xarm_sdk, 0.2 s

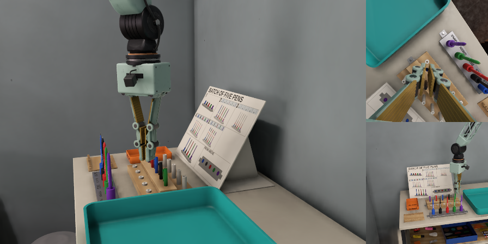R 467 -604 941, 0 0 -100, 72 69 0, 7. Camera -449 -431 1223, 94 -28 -21, -29 -96 -1
arm.set_servo_cartesian([466.9, -604.0, 941.1, -179.7, 0.0, 133.8])
arm.set_gripper_position(33)

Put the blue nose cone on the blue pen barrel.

arm.set_servo_cartesian([467.1, -604.0, 964.9, -179.8, -0.2, 151.1])
arm.set_gripper_position(34)
